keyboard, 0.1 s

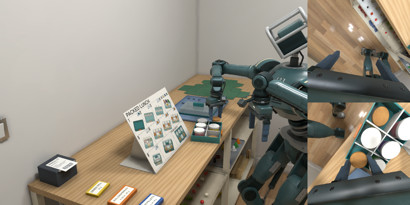R 326 672 1612, -1 100 1, -89 -1 -45, 51. L 394 531 1107, 0 100 0, -10 0 99, 110. Base. Camera 751, -1 34 94, 100 3 0

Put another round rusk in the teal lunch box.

R> f7 s1 x2
